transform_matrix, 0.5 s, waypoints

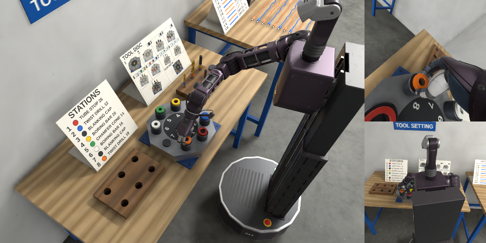R 437 203 900, 0 0 -100, 31 95 0, 34, tips 12 14 105, 20 60 106, 5 59 105, -8 36 47, -19 35 43. Base. Camera 220 920 1997, 19 -58 -79, -95 -32 1
matrix: -0.952 0.307 0.001 0.437 0.307 0.952 0.000 0.203 -0.001 0.000 -1.000 0.900; gripper: 0.034; thumb: 0.012 0.014 0.105; index: 0.020 0.060 0.106; middle: 0.005 0.059 0.105; ring: -0.008 0.036 0.047; little: -0.019 0.035 0.043
base: 0.000 0.000 0.000

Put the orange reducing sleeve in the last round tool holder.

matrix: -0.952 0.307 0.001 0.437 0.307 0.952 0.000 0.203 -0.001 0.000 -1.000 0.888; gripper: 0.019; thumb: 0.014 0.042 0.097; index: 0.018 0.046 0.101; middle: 0.005 0.046 0.101; ring: -0.008 0.037 0.047; little: -0.018 0.035 0.043
base: 0.000 0.000 -0.001
